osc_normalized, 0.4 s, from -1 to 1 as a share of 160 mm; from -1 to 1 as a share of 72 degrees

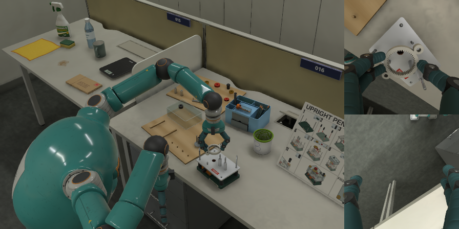R 343 -265 225, 0 0 -100, 0 100 0, 126, tips 0 -75 146, 12 74 147, -12 74 147. L 563 80 131, 2 0 -100, 98 -21 2, 50, tips 0 34 145, 12 -33 146, -12 -33 147. Base. Camera 389 -1113 1196, 1 81 -59, 100 -6 -7

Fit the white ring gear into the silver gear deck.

[0.000, 0.000, 0.000, 0.000, 0.000, 0.000, -1.00, 0.000, 0.000, 0.000, 0.000, 0.000, 0.000, 0.000, 0.000, 0.000, 0.000, -0.003, -0.179, 0.000, 0.000, 0.000, 0.44, 0.000, 0.000, 0.000, 0.000, 0.000, 0.000, 0.000, 0.000, 0.000, 0.000, 0.000, 0.000]
